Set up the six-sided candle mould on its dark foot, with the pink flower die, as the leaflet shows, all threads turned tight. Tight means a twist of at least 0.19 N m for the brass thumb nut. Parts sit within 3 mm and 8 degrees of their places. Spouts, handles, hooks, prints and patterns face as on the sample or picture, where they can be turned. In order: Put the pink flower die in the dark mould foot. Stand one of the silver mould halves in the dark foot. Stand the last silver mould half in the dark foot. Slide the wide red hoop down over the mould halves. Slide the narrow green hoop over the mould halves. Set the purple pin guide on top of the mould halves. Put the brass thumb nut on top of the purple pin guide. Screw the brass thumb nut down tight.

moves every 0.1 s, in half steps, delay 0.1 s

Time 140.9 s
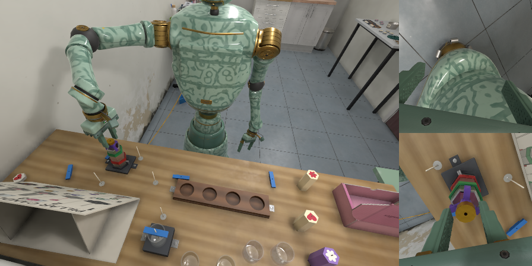C546 R420633365499600501470501405038e396566432 L586763460474590465422459452110e588643493

R500498500500412500500
R500498500500398500500
R500500500500392500500
R500500500500390500500
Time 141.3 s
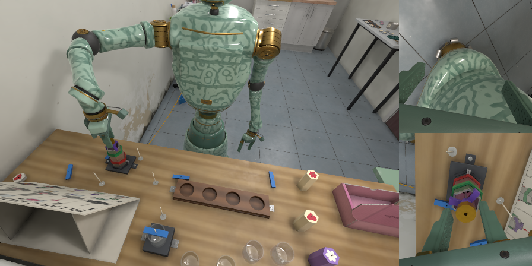C546 R420633365499600501541501409038e395569432 L586763460474590465422459452110e588643493

R500500502500390500500
R500498502500390500500
R500500500502390500500
R500500500502390500500
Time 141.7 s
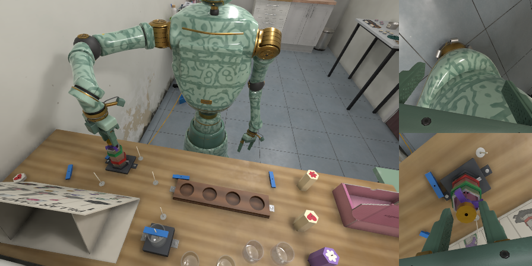C546 R420633365499600501595501468038e394574432 L586763460474590465422459452110e588643493

R502500500500390500500
R500498500500390500500
R500500502500390500500
R500500500500392500500
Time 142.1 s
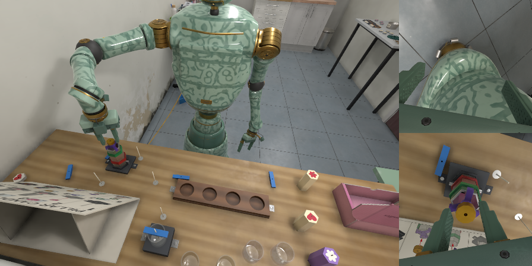C546 R420633365499600501587500549038e394578432 L586763460474590465422459452110e588643493

R500500500500392500500
R500500500500392500500
R500500502500390500500
R500498502500392500500
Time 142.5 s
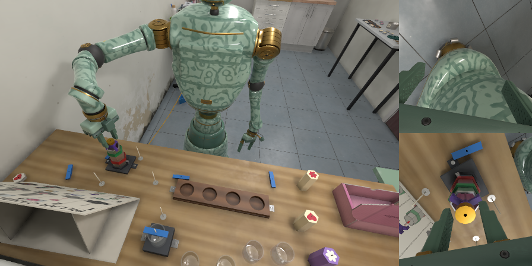C546 R420633365500600501524499597038e395582432 L586763460474590465422459452110e588643493

R500498500500392500500
R500500500500390500500
R500500500500392500500
R500500500500390500500
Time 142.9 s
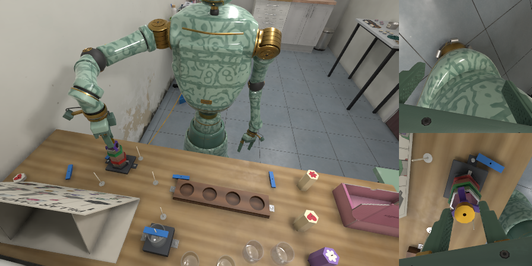C546 R420633365500600501446499584038e396586432 L586763460474590465422459452110e588643493

R500500500500390500500
R502500500500390500500
R502498502500390500500
R500500502500392500500
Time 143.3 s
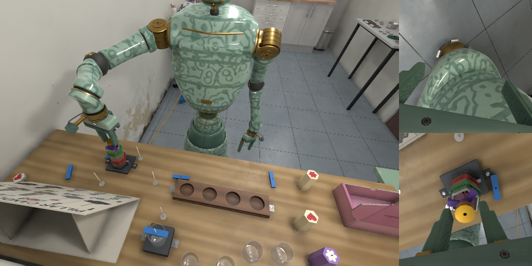C546 R420633365500600501402499517038e397590432 L586763460474590465422459452110e588643493

R500500500500390500500
R500500500500404500500
R500500502500424500500
R500498502500452500500
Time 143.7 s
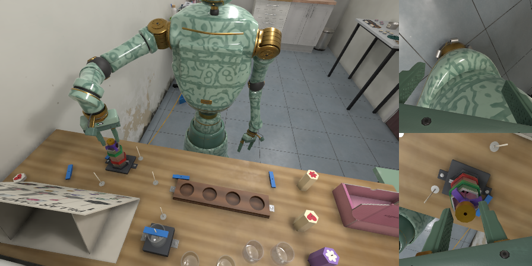C546 R420633365499600501414500449038e398594432 L586763460474590465422459452110e588643493

R500500500500480500500
hold
hold
hold
R500498502500500500479
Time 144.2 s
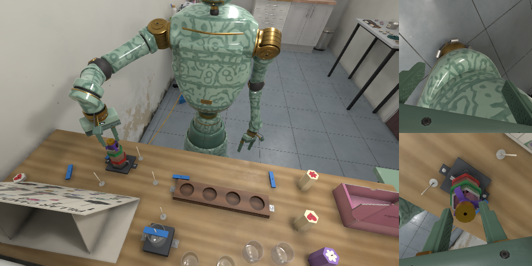C546 R420633365499600501419500441038e398595432 L586763460474590465422459452110e588643493

hold
hold
hold
R502498500500512500500
R502498500500532500500
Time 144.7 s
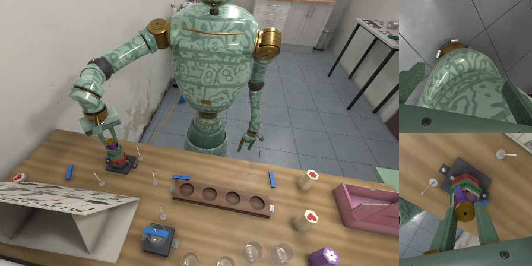C546 R420633365499600501418500442026e398594432 L586763460474590465422459452110e588643493

R502498500500560500500
R500498500500584500500
R500498500500600500500
R500498500500606500500
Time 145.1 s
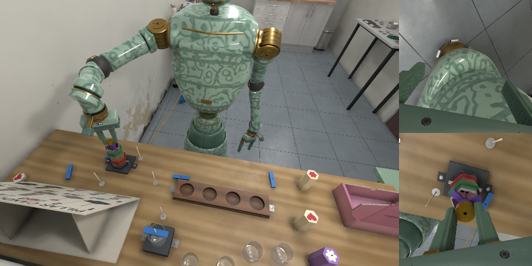C546 R420633365499600501401500489026e397591432 L586763460474590465422459452110e588643493

R500498500500604500500
R498498500500604500500
R498498500500604502500
R498498500500604502500
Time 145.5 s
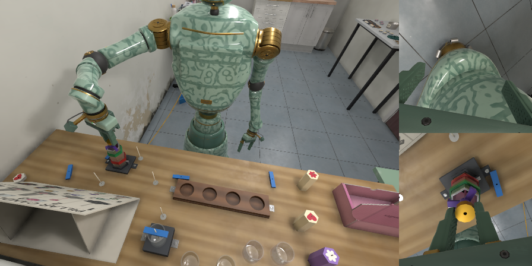C546 R420633365500600501422499563026e396586432 L586763460474590465422459452110e588643493

R498498500500604502500
R498498500500606502500
R496498500500604502500
R496498502500604502500
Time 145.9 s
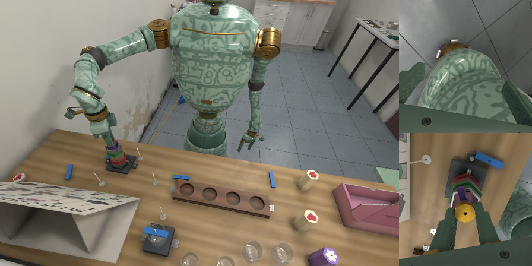C546 R420633365500600501480499598026e395584432 L586763460474590465422459452110e588643493

R496498502500604502500
R496498502500604502500
R496498504500604502500
R498498504502604502500
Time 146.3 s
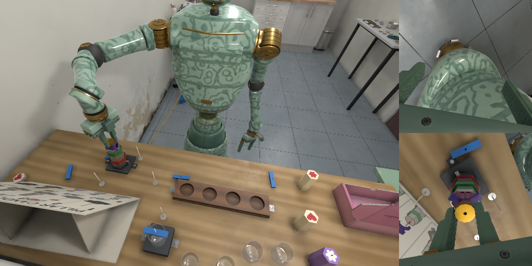C546 R420633365500600500555500584026e395580432 L586763460474590465422459452110e588643493

R498498504502604502500
R498498504502604502500
R498498504502604500500
R498498506502604500500
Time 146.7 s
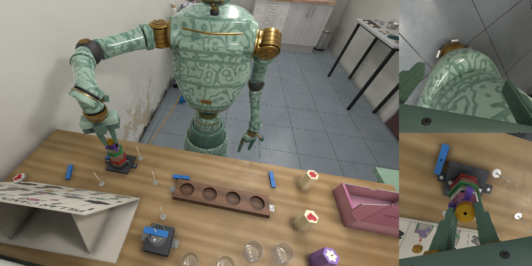C546 R420633364500600500598500520026e394576432 L586763460474590465422459452110e588643493

R500496506502606500500
R500496506502604500500
R500496504500604500500
R502496504500604500500
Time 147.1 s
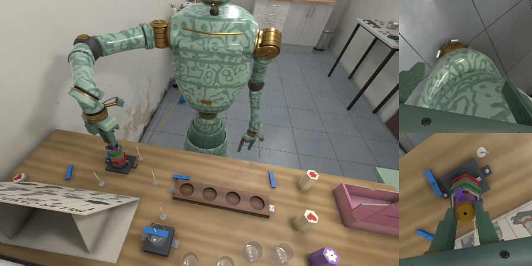C546 R420633364499600500584501445026e394573432 L586763460474590465422459452110e588643493

R502496504500604500500e504474496
R502496504500604500500
R502496504500594500500
R502496502500574500500
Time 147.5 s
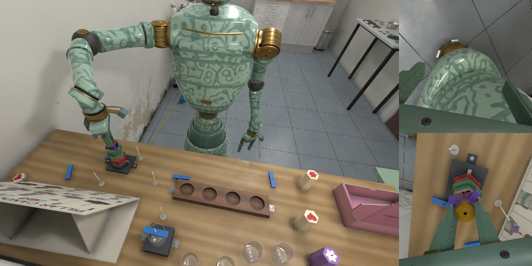C546 R420633365499600501520501402026e395568432 L586763460474590465422459452110e588643493

R502496502500546500500
R502496502500518500500
R502496502500504500500
hold
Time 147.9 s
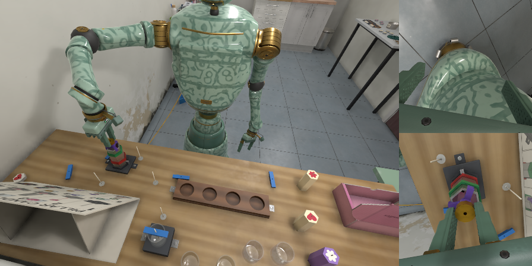C546 R420633365499600501483501401026e395566432 L586763460474590465422459452110e588643493

hold
R502496502500512500500
R502496502500524500500
R504496502500530500500
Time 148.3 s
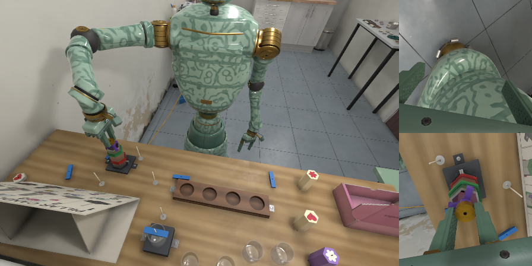C546 R420633365499600501476501403026e395566432 L586763460474590465422459452110e588643493

R504496500500528500500
R502496500500518500500
hold
hold
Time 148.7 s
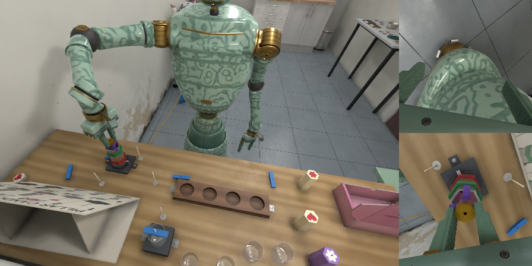C546 R420633365499600501461501408026e396565431 L586763460474590465422459452110e588643493

R502496500500500500512
hold
hold
hold
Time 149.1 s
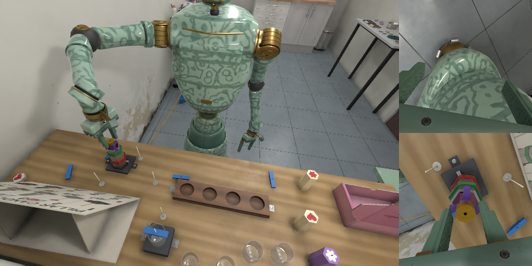C546 R420632365499600501461500408038e396565431 L586763460474590465422459452110e588643493

R500500502500496500500
R500500502500480500500
R500500502500460500500
R500500500500436500500
R500500500500416500500
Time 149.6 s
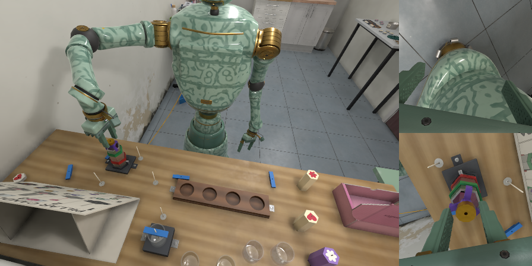C546 R420633365499600501475501403038e395566432 L586763460474590465422459452110e588643493

R500500500500408500500
R500500500500406500500
R500498502500408500500
R500498502500408500500
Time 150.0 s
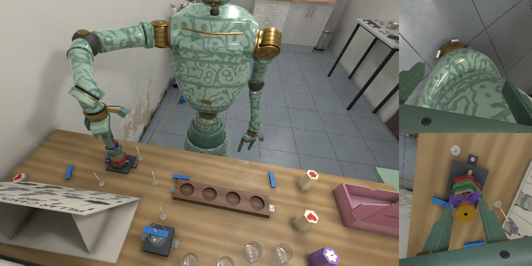C546 R420633365499600500548501412038e395570432 L586763460474590465422459452110e588643493

R500500500502408500500
R500500500502406500500
R502500500500408500500
R500500502500410500500
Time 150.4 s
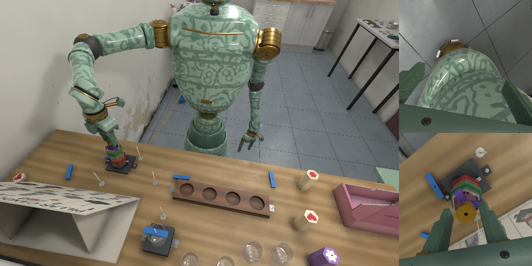C546 R420633365499600501593501463038e394574432 L586763460474590465422459452110e588643493

R500498502500426500500
R500498500500448500500
R500500500500472500500
R500500500500490500500
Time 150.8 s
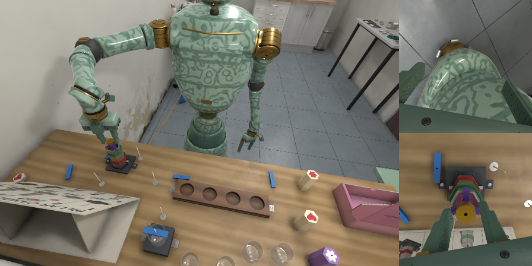C546 R420633365499600501599500511038e394576432 L586763460474590465422459452110e588643493

hold
hold
hold
hold
R500502498500504500500
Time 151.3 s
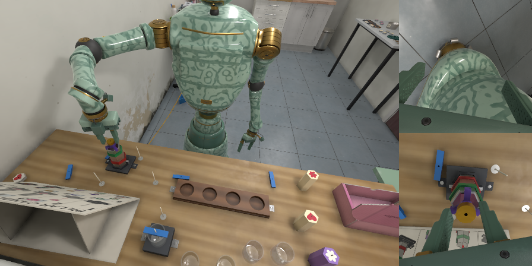C546 R420633365499600501599500513038e394576432 L586763460474590465422459452110e588643493

R502502498500508500479
hold
R500500500
hold
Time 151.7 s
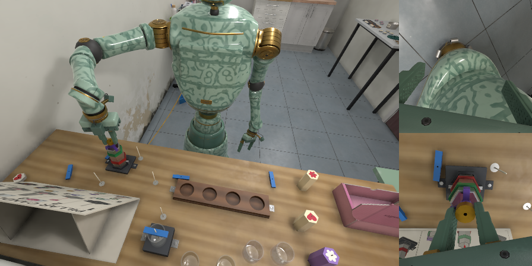C546 R420633365500600501600500509026e395576432 L586763460474590465422459452110e588643493

R500500500500504500500
R500500500500518500500
R500500500500536500500
R500500500500558500500
R500500500498572500500
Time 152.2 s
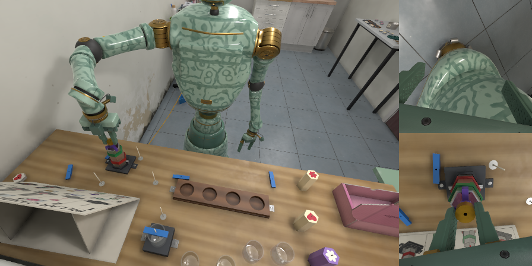C546 R420633365500600501600500490026e395575432 L586763460474590465422459452110e588643493

R500500500500564500500
R500500500500546500500
R500500500500526500500
hold
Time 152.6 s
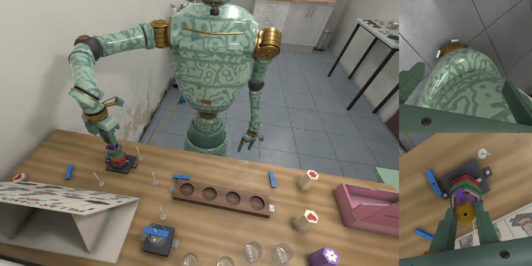C546 R420633365500600501588501453026e395573432 L586763460474590465422459452110e588643493

hold
R500500500500514500500
R500500500500526500500
R500500500500530500500e500484502
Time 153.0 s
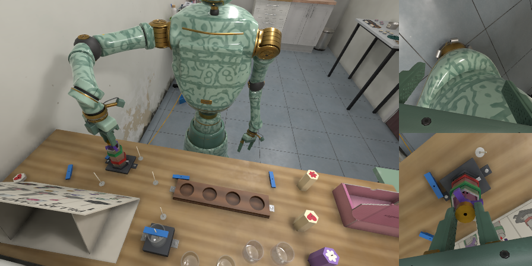C546 R420633365500600501585501447026e395573432 L586763460474590465422459452110e588643493

R500500500500530500500
R500500500500520500500
hold
hold
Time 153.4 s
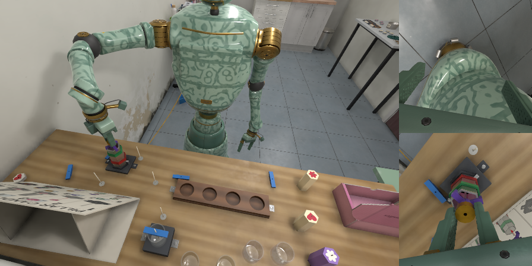C546 R420633365500600501573501432026e395571432 L586763460474590465422459452110e588643493

R500500500500522500500
R500500500500542500500
R500500500500566500500
R500500500500584500500
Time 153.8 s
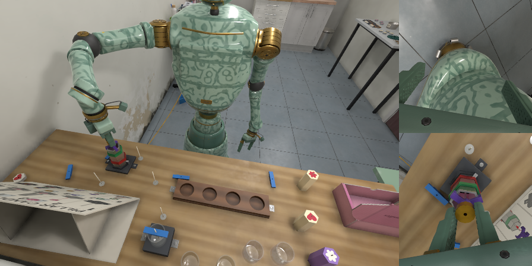C546 R420633365500600501563501422026e395570432 L586763460474590465422459452110e588643493

R500500500500592500500
R500500498500590500500
R502500498500576500500
R502500498500558500500
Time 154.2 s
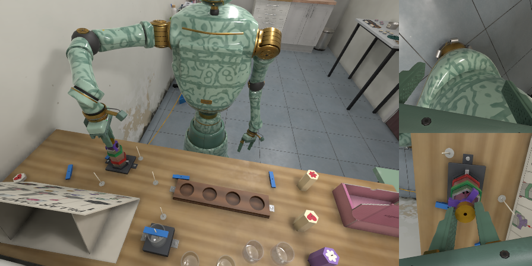C546 R420633365500600501500501400026e395567432 L586763460474590465422459452110e588643493

R502500498500532500500
R502498498500514500500
hold
hold
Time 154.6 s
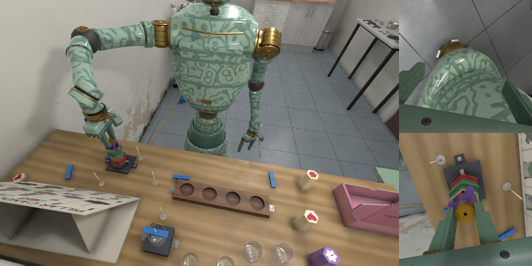C546 R420633365500600501482501402026e396566431 L586763460474590465422459452110e588643493

R502498498498516500500
R502498498498528500500
R500498498500534500500
R500498498500532500500
